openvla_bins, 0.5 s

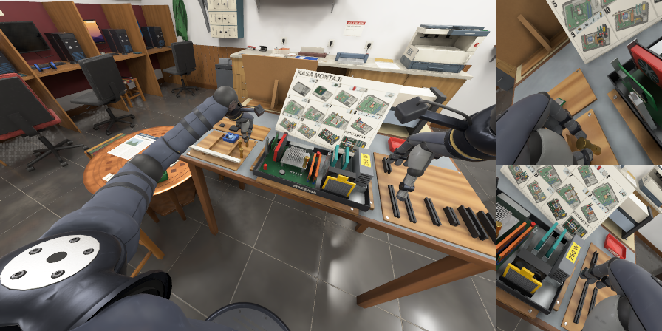R 332 23 367, 0 73 68, 44 -61 66, 96, tips 15 -12 123, 21 106 124, 4 106 125, -13 107 122, -28 104 102. L -5 -117 693, 2 73 68, -42 62 -66, 3, tips 15 -34 124, 16 -59 126, 6 -45 63, -10 -43 56, -22 -42 51. Base. Camera 1262, 0 -73 -68

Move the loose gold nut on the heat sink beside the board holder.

128 128 128 128 128 128 255 128 128 128 128 128 128 128 128 128 128 128 128 128 128 128 126 141 140 128 128 128 0 128 130 129 128 126 128 128 128 128 128 128 128 128 128 128 128 128 128
